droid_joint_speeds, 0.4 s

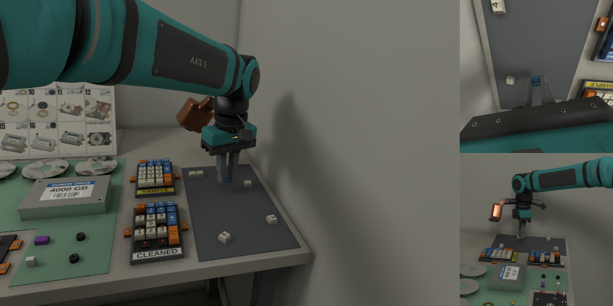R joints -11 7 98 0 74 -57, 712 130 43, 0 0 -100, -93 37 0, 16. Camera 255 -191 379, 74 51 -45, 60 -80 7

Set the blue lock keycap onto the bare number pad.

[-0.25, -0.39, 0.42, -0.01, -0.02, 0.63, 1.00]
